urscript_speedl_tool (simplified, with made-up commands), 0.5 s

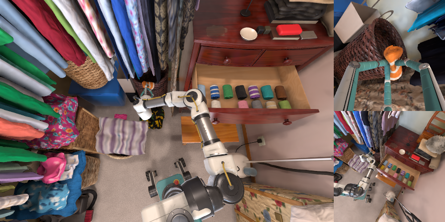R -158 994 582, -5 43 90, 85 -46 27, 10, tips 0 -10 198, 11 14 200, -5 -3 196. Base. Camera 1669, 0 93 36, 100 0 0

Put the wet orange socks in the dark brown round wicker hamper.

speedl(in_tool([0.019, 0.014, 0.191, -0.02, 0.11, -0.03]), a=5)
rq_move(255)
set_thumb([0.000, 0.000, 0.000])
set_index([0.000, 0.000, 0.000])
set_middle([0.000, 0.000, 0.000])
set_base([0.000, 0.000, 0.000])
